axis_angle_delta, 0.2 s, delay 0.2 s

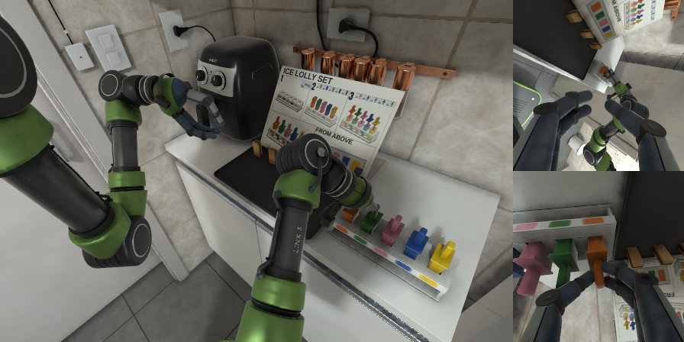R 588 47 1036, 56 18 -81, -25 97 4, 6, tips 0 -11 144, 12 12 146, -12 12 146. L 383 309 1203, 51 -62 -60, 43 -43 80, 17, tips 0 18 145, 12 -17 147, -12 -17 147. Base. Camera 218 -169 1489, 36 66 -66, 83 -54 -9

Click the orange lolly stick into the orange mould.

right position: 0.0 -0.1 -0.2; rotation: -0.56 0.83 0.04 0.7; gripper: 1.2; thumb: 0.0 -0.4 0.0; index: 0.0 0.4 0.0; middle: 0.0 0.4 0.0
left position: 0.1 0.0 0.0; gripper: 1.7; thumb: 0.0 0.0 0.0; index: 0.0 0.1 0.0; middle: 0.0 0.0 0.0
